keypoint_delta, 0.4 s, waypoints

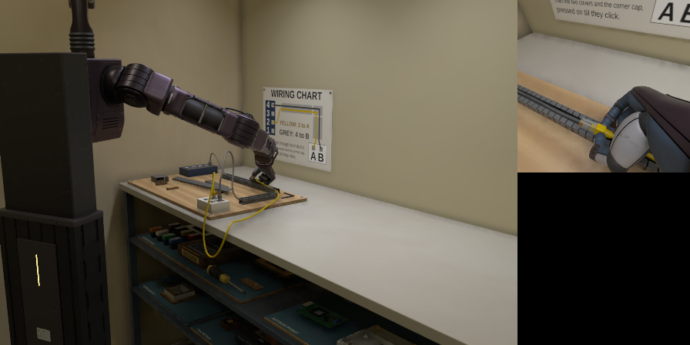R -14 406 1830, -54 78 32, 71 22 67, 1, tips 15 28 91, 16 45 92, 6 38 53, -9 37 47, -19 36 43. Base. Camera 1287, 0 20 98, 100 0 0

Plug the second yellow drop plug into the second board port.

R468500540506501507501500500t501513493i502490494r500500500l500500500 B500500500
